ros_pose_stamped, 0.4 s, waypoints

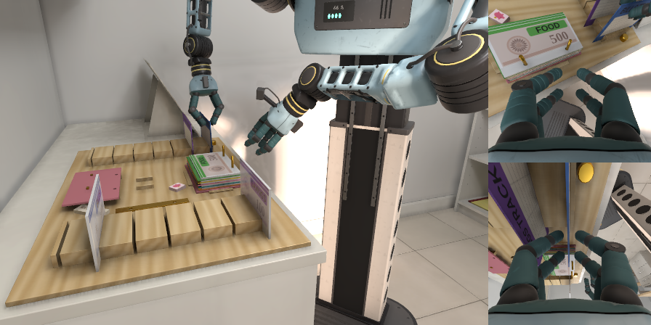R 110 -427 907, 19 24 -95, -77 64 1, 15, tips 19 -16 131, 19 15 131, -19 15 131, -19 -16 131. L 174 -219 886, 6 -70 -71, -91 -34 25, 19, tips 19 18 131, 19 -18 131, -19 -18 131, -19 18 131. Base. Camera 894 213 1140, -79 -51 -34, -54 84 -2
right_pose: {position: {x: 0.1099, y: -0.4267, z: 0.9068}, orientation: {x: -0.418, y: 0.895, z: 0.072, w: 0.138}}
right_gripper: {position: 0.0152}
right_thumb: {thumb_x: 0.0187, thumb_y: -0.0159, thumb_z: 0.1314}
right_index: {index_x: 0.0186, index_y: 0.0155, index_z: 0.1309}
right_middle: {middle_x: -0.0186, middle_y: 0.0154, middle_z: 0.1315}
right_ring: {ring_x: -0.0186, ring_y: -0.0157, ring_z: 0.1314}
left_pose: {position: {x: 0.1744, y: -0.2189, z: 0.8865}, orientation: {x: 0.786, y: -0.489, z: 0.227, w: 0.302}}
left_gripper: {position: 0.0195}
left_thumb: {thumb_x: 0.0186, thumb_y: 0.0176, thumb_z: 0.1307}
left_index: {index_x: 0.0186, index_y: -0.0181, index_z: 0.1308}
left_middle: {middle_x: -0.0186, middle_y: -0.0181, middle_z: 0.1309}
left_ring: {ring_x: -0.0186, ring_y: 0.0181, ring_z: 0.1311}
base: {forward: 0.0000, left: 0.0000, turn_left: 0.000}

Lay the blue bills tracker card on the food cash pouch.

right_pose: {position: {x: 0.1099, y: -0.4269, z: 0.9069}, orientation: {x: -0.418, y: 0.895, z: 0.072, w: 0.138}}
right_gripper: {position: 0.0063}
right_thumb: {thumb_x: 0.0187, thumb_y: -0.0099, thumb_z: 0.1314}
right_index: {index_x: 0.0186, index_y: 0.0115, index_z: 0.1319}
right_middle: {middle_x: -0.0186, middle_y: 0.0094, middle_z: 0.1315}
right_ring: {ring_x: -0.0186, ring_y: -0.0097, ring_z: 0.1314}
left_pose: {position: {x: 0.1741, y: -0.2192, z: 0.8864}, orientation: {x: 0.786, y: -0.489, z: 0.227, w: 0.302}}
left_gripper: {position: 0.0199}
left_thumb: {thumb_x: 0.0186, thumb_y: 0.0178, thumb_z: 0.1305}
left_index: {index_x: 0.0186, index_y: -0.0184, index_z: 0.1304}
left_middle: {middle_x: -0.0186, middle_y: -0.0184, middle_z: 0.1304}
left_ring: {ring_x: -0.0186, ring_y: 0.0181, ring_z: 0.1304}
base: {forward: -0.0001, left: 0.0002, turn_left: 0.000}
